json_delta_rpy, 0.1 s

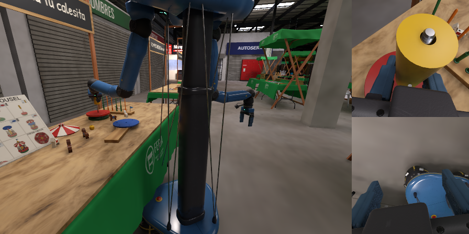R 42 -563 771, 0 0 -100, -98 18 0, 94. L 648 482 927, 79 0 -62, 0 -100 0, 43. Base. Camera -824 428 1168, 87 -40 -28, -41 -91 1

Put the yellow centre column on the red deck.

{"left": {"position": {"x": 0.8, "y": 0.2, "z": -15.8}, "grip": 0.34}}
